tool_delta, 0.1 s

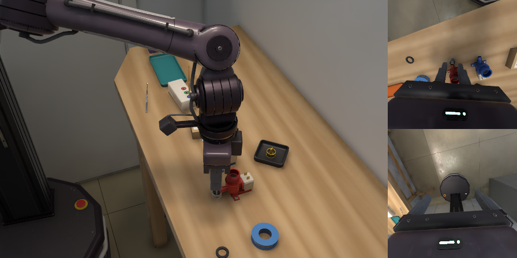R -507 427 519, 0 100 0, -97 0 -23, 110. L 30 653 565, -1 100 0, 3 0 100, 26. Camera 709, -1 68 73, 100 2 0

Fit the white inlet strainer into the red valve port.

R500500500500500500500 L499499523500500500500
